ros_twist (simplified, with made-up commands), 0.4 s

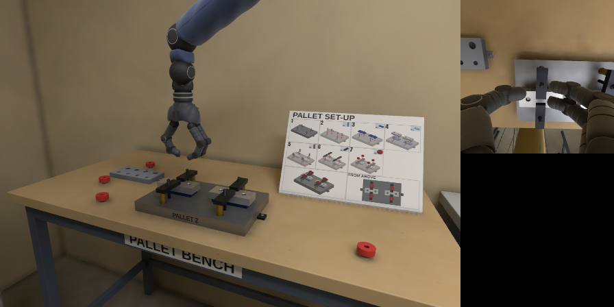R 671 -310 989, 1 0 -100, -33 -94 0, 37, tips 0 -30 159, 15 29 160, -15 29 160. Base. Camera -188 -543 1239, 96 10 -26, 10 -99 1

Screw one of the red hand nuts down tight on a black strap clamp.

twist: {linear: {x: 0.025, y: 0.021, z: 0.016}, angular: {x: 0.00, y: 0.00, z: 0.00}}
gripper: {position: 0.037}
thumb: {thumb_x: 0.000, thumb_y: 0.000, thumb_z: 0.000}
index: {index_x: 0.000, index_y: 0.000, index_z: 0.000}
middle: {middle_x: 0.000, middle_y: 0.000, middle_z: 0.000}
cmd_vel: {linear: {x: 0.000, y: 0.000}, angular: {z: 0.000}}
